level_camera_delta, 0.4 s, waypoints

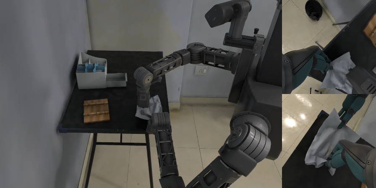R 41 919 1107, 5 74 67, -6 67 -74, 0, tips 14 40 125, 17 51 126, 6 44 64, -10 42 57. L 71 911 969, 7 26 96, 23 -94 23, 0, tips 18 -46 125, 22 -58 128, 5 -38 121, -13 -47 122. Base. Camera 1737, 1 61 79, 100 -2 0

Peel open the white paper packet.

R501493499526500498501t504524490i505477490m500501499r500500499 L500500500t504455470i495536482m501505497r500500500 B500500500
